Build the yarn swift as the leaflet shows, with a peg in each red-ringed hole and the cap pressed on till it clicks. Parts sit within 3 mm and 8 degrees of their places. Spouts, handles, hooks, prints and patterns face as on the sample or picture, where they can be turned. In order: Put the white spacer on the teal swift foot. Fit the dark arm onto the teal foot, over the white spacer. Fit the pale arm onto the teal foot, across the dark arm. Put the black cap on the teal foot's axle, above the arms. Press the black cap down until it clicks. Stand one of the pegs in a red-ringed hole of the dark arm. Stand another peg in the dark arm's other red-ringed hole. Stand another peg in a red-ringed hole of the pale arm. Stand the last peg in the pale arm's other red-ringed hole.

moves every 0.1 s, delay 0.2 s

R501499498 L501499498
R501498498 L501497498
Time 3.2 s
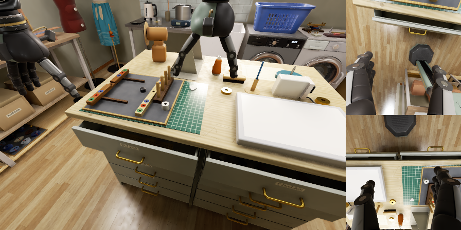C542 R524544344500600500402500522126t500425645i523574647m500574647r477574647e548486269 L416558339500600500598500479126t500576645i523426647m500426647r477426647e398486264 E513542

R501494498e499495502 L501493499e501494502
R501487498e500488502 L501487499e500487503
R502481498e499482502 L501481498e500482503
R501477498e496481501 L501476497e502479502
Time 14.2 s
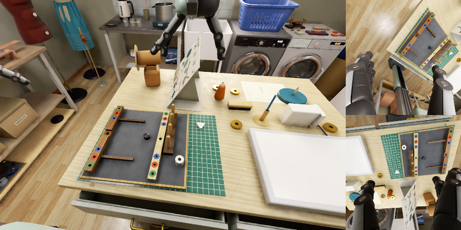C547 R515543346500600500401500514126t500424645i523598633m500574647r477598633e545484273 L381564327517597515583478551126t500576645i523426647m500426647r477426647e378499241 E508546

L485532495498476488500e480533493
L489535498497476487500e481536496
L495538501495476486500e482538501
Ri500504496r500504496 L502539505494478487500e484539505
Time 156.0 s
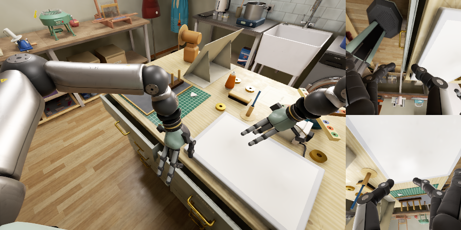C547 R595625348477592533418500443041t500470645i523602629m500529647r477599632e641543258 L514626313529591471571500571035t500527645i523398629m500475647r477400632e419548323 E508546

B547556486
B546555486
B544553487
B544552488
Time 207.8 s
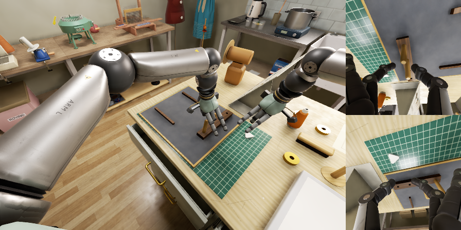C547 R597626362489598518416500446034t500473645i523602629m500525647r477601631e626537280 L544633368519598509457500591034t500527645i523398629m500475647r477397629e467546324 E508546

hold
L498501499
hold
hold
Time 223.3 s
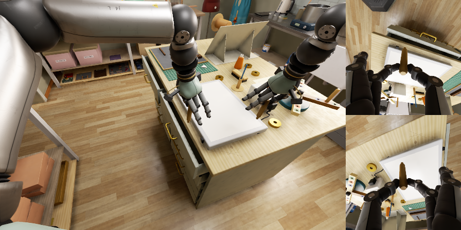C547 R597600362499598521400500493011t500484644i523583643m500513646r477583644e622522277 L520601356517598512444500583011t500516644i523418643m500487646r477422645e438519319 E508546

B507482504
B510477505
B512471506
B514466508
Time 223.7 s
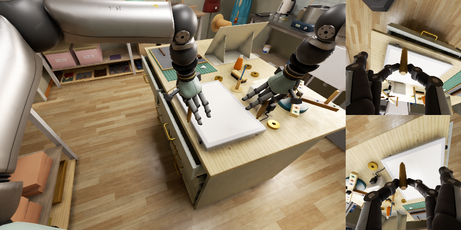C547 R597600362499598521400501493011t500484644i523583643m500513646r477583644e623522278 L521601356517598512444500583011t500516644i523418643m500487646r477422645e440519319 E508546

B516462509
L500499499 B518458509
B520453510
B522449511
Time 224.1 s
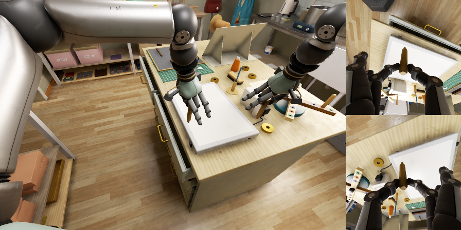C547 R597600362499598521400500493011t500484644i523583643m500513646r477583644e620522277 L520601356517598512444500583011t500516644i523418643m500487646r477422645e437519319 E508546

B524446512
B524444512
B526440513
B526438514
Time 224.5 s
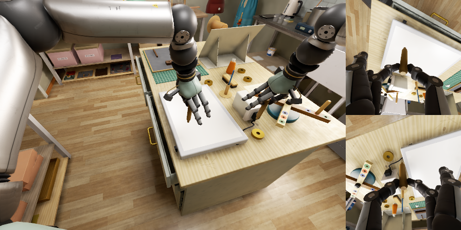C547 R597600362499598521400500493011t500484644i523583643m500513646r477583644e622522278 L520601356517598512444500583011t500516644i523418643m500487646r477422645e439519320 E508546

B527437514
B528435514
R499499499 B528435514
B528435514
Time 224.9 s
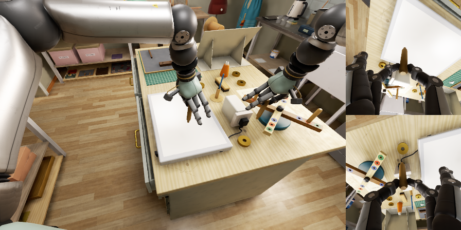C547 R597600362499598521400500493011t500484644i523583643m500513646r477583644e618522276 L520601356517598512444500583011t500516644i523418643m500487646r477422645e435519319 E508546

B528435514
B528436514
B528436514
B527439514
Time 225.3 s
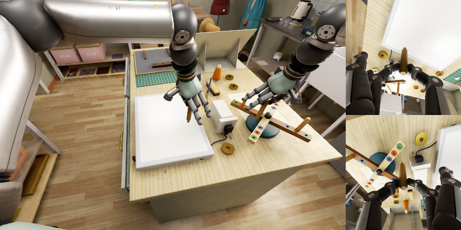C547 R597601362499598521400500493011t500484644i523583643m500513646r477583644e618522276 L520601356517598512444500583011t500516644i523418643m500487646r477422645e435519319 E508546

B526441513
B524443512
B523446512
B522449512
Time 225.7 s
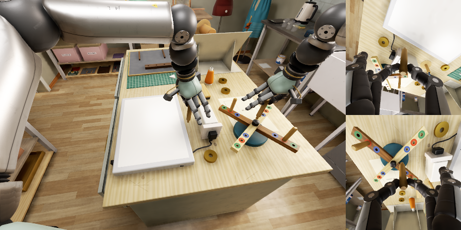C547 R596601362499598521400500493011t500484644i523583643m500513646r477583644e618522276 L520601356517598512444500583011t500516644i523418643m500487646r477422645e435519319 E508546

B520453510
Lt500473486i500501500m500543469 B517459509
B516462508
Li500502501 B514467507
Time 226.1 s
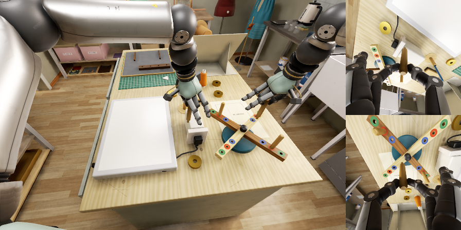C547 R596601362498598521400500493011t500484644i523583643m500513646r477583644e618521276 L520601356517598512444500583011t500516644i523418643m500487646r477422645e435519318 E508546

Li500503501 B512472506
B510477505
B508482504
B505488503
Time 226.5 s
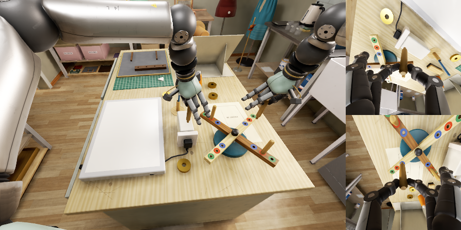C547 R596600362499598521400500493011t500484644i523583643m500513646r477583644e620521277 L519601356517598512444500583011t500516644i523421645m500487646r477422645e436519319 E508546

B502494502
hold
hold
hold
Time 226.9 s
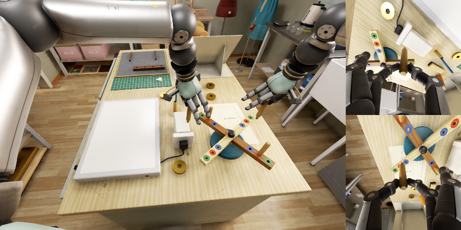C547 R596601362498598521400500493011t500484644i523583643m500513646r477583644e620521277 L519601356517598512444500583011t500516644i523422645m500487646r477422645e437519319 E508546

hold
hold
hold
hold
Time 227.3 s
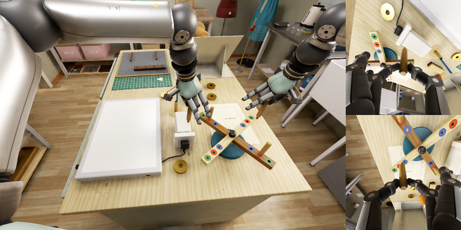C547 R597600362499598521400500493011t500484644i523583643m500513646r477583644e622522278 L520601356517598512444500583011t500516644i523422645m500487646r477422645e439519319 E508546

hold
hold
hold
R503508507500497500500 L508504492500505500500
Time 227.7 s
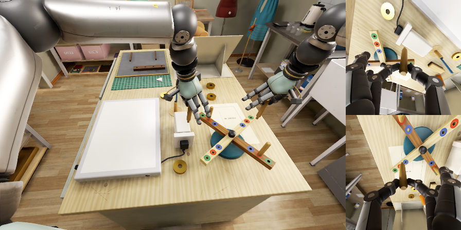C547 R596601362499598521400500493011t500484644i523583643m500513646r477583644e621522277 L520601356517598512444500583011t500516644i523422645m500487646r477422645e438519319 E508546

R509518517500493500500 L520509485500510500500
R513525524500490500500 L528513481500513501500
R515528527500489500500 L532515479500515501500
R514527526501489500500 L535518476500517500500
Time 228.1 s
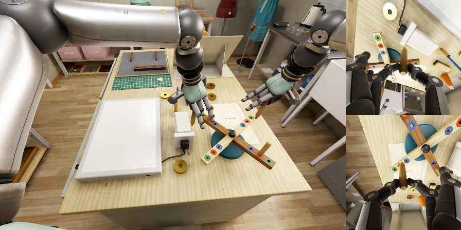C547 R599606367497598520401500486011t500484644i523583643m500513646r477583644e621524280 L526604352518598510452500588011t500516644i523422645m500487646r477422645e442520320 E508546

R511524523501490500500 L534520474500518499500
R508518517501492500500 L528521477500516499500
R505513512501494499500 L521521482500513499500e523510500
R502507506 L514519488500511499500
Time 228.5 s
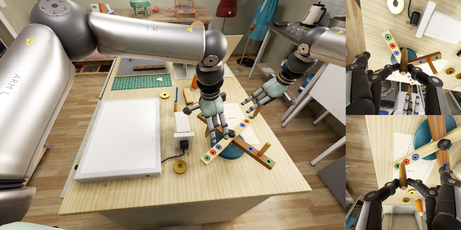C547 R605618378494598519404500470011t500484644i523583643m500513646r477583644e613531289 L541613342519598505476500597011t500516644i523422645m500487646r477422645e453523321 E508546

R500502502501499500500 L507515493500508499500
L503510496500504499500
L500504498500502500500
hold
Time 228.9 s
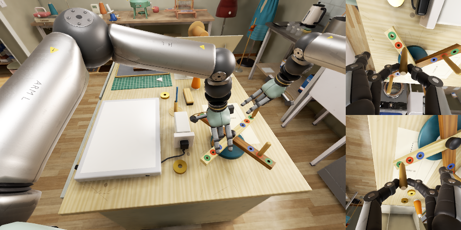C547 R607621382493598520406500466011t500484644i523583643m500513646r477583644e610534292 L547621337521598502491500600011t500516644i523422645m500487646r477422645e460527321 E508546

L498499499
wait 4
L498499499
hold
hold
hold
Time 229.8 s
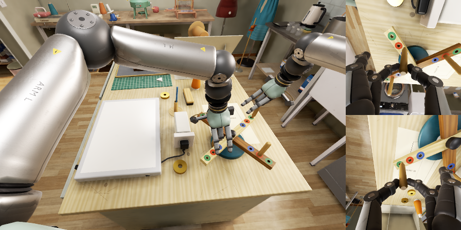C547 R607621382493598520406500466011t500484644i523583643m500513646r477583644e611534292 L547621337521598501492500600011t500516644i523422645m500487646r477422645e461528321 E508546

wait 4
R491499495 L499499493500500499500
R485499492500500501500 L499500487499500499500
R484500491 L498502486
R487501493500500501500 L498503489499500499500
R492504495 L499504493
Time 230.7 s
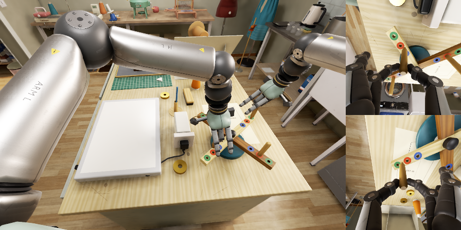C547 R604621380492598520406500466011t500484644i523583643m500513646r477583644e612534291 L547621335521598501491501600011t500516644i523422645m500487646r477422645e460528321 E508546

R496505497499500501500 L499505497
R498503499
hold
hold
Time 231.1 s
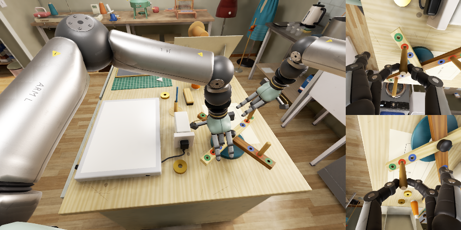C547 R601623379491598520406498466011t500484644i523583643m500513646r477583644e613534291 L547624332522598500491502600011t500516644i523422645m500487646r477422645e459530322 E508546

hold
hold
R499499498
R499501499 L498501499
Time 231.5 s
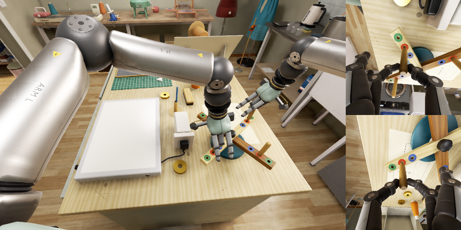C547 R601623379491598519406498466011t500484644i523583643m500513646r477583644e613535291 L547624332522598500491502600011t500516644i523422645m500487646r477422645e459530322 E508546

R499503499 L498503499
R498504499 L498505499
R498504498 L499505499
R498503498 L499504498
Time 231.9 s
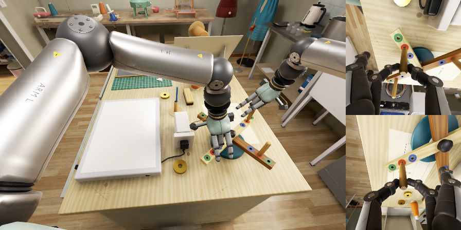C547 R601624379491598519406498466011t500484644i523583643m500513646r477583644e613535291 L547624332522598500491502600011t500516644i523422645m500487646r477422645e459530322 E508546

hold
L498501499
hold
hold
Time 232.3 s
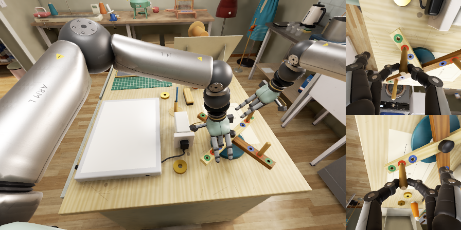C547 R601625379491598519406498466011t500484644i523583643m500513646r477583644e613536291 L547626332522597500491502600011t500516644i523422645m500487646r477422645e460531323 E508546

R499500499
hold
hold
hold
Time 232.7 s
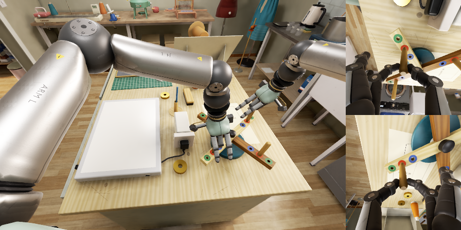C547 R601625379491598519406498466011t500484644i523583643m500513646r477583644e613536292 L547626332522597500492502600011t500516644i523422645m500487646r477422645e460531323 E508546

hold
R499500500
R499501500 L499502499
R498504500 L499504499
R499506499 L498506499
R499507499 L498507499
R499507499 L498508500
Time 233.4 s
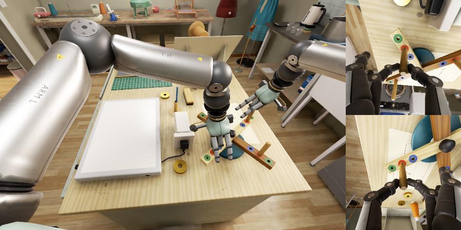C547 R601626379491598519406498466011t500484644i523583643m500513646r477583644e613536292 L548627333522597500492502600011t500516644i523422645m500487646r477422645e460532323 E508546

R499507499 L499508500
R499508499 L499508499
R499508499 L499508499
R499506498 L498507499
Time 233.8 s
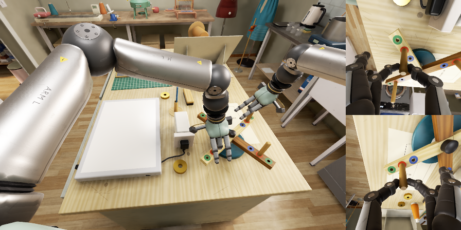C547 R601628380491598519406498466011t500484644i523583643m500513646r477583644e613538293 L548629333522597500492502600011t500516644i523422645m500487646r477422645e460533323 E508546

R499506498
hold
hold
R499504499 L498504500
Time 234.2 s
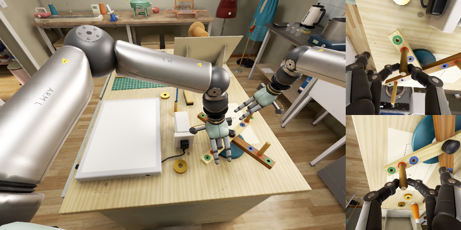C547 R601629380491598520406498466011t500484643i523583643m500513646r477583644e613539293 L548630333523597501492501600011t500516644i523422645m500487646r477422645e461534324 E508546

R499501498e497499502 L498501499
R499499498e498498501 L498500499
R499498499e498499501 L498499499
Re497500502
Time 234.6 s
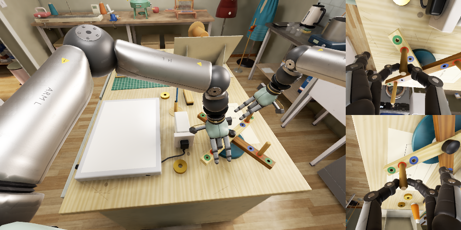C547 R601629380491598519406498466011t500484643i523583643m500513646r477583644e612538293 L548630333522597500492502600011t500516644i523422645m500487646r477422645e460534324 E508546

hold
hold
hold
hold
hold
